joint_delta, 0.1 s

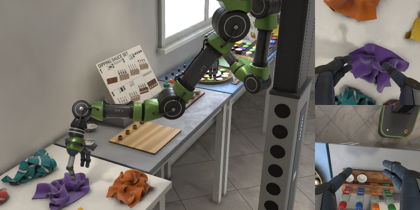R joints 21 -5 129 -34 -99 -134, 386 -402 196, 0 0 -100, -17 98 -1, 70, tips 0 -44 146, 12 43 146, -12 43 147. L joints 36 30 65 -34 -78 -115, 526 617 94, 0 -4 -100, -17 99 -4, 70, tips 0 44 145, 12 -43 146, -12 -42 146. Torso joints 693. Base. Camera -435 1652 968, 46 -79 -40, -87 -50 -1

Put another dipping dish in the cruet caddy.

R501501498501501500501t500500500i500500500m500500500 L499500501499499500500t500500500i500501500m500500500 B501498495
